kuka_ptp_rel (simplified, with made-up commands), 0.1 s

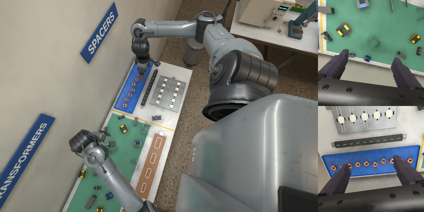R joints 13 66 -22 91 -82 -24 97, 378 -500 1031, 0 0 -100, 0 100 0, 94. L joints 17 -10 -32 83 5 -103 29, 463 -23 1027, 0 0 -100, 0 100 0, 94. Torso joints 654. Base. Head -75 71. Camera 173 -52 1759, 8 -32 -94, -97 -25 0

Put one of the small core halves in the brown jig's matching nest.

R: PTP_REL {A1 0.18, A2 0.10, A3 0.08, A4 0.17, A5 -0.32, A6 0.09, A7 0.23}
L: PTP_REL {A1 0.16, A2 0.00, A3 -0.14, A4 0.21, A5 0.50, A6 -0.33, A7 -0.35}
SET_torso({t1 -8.7})
